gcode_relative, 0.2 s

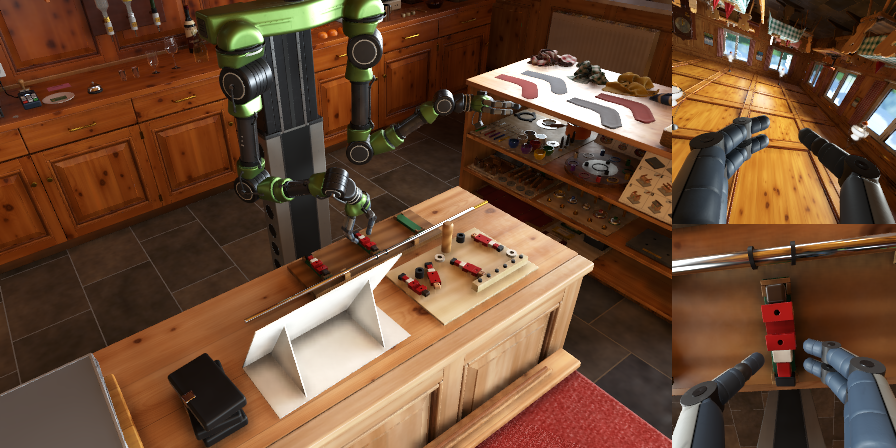R 359 -22 927, 8 2 -100, 0 -100 -2, 42, tips 0 -30 145, 12 29 146, -12 29 146. L 456 544 1243, 97 19 13, -16 96 -21, 31, tips 0 25 146, 12 -24 147, -12 -24 147. Base. Camera 1492 -835 1967, -69 44 -58, 57 82 -6

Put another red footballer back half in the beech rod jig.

T1 G91 G1 X0.2 Y-0.7 Z7.8 A0.0 B0.0 C0.0 S42.7
T2 G91 G1 X0.0 Y0.0 Z0.0 A0.0 B0.0 C0.0 S31.4
